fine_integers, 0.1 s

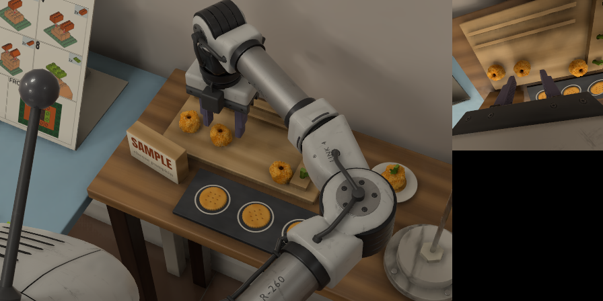R 756 229 849, -1 0 -100, 13 -99 0, 50. Camera 88 -256 1840, 50 36 -79, 56 -83 -3
75559,22901,84885,31337,1997,-93,4982

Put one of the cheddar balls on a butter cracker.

76043,23976,84722,31346,1990,5,4982
